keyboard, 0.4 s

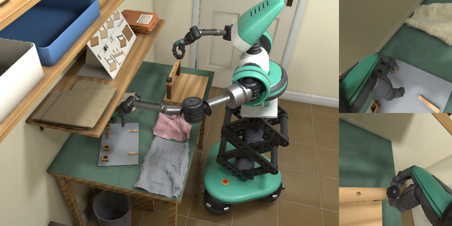R 64 1113 1754, -2 100 -1, -73 -1 68, 27, tips 12 25 124, 25 66 125, 6 68 125, -10 43 56, -22 42 51. L -273 1220 1254, 0 100 0, 87 0 -49, 47, tips 15 -16 125, 23 -77 125, 6 -78 125, -10 -40 66, -21 -39 60. Base. Camera 1286, 0 67 74, 100 0 0

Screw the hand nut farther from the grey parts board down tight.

R> e4 x15 thumb -7 -17 5 index 2 9 3 middle 0 7 2
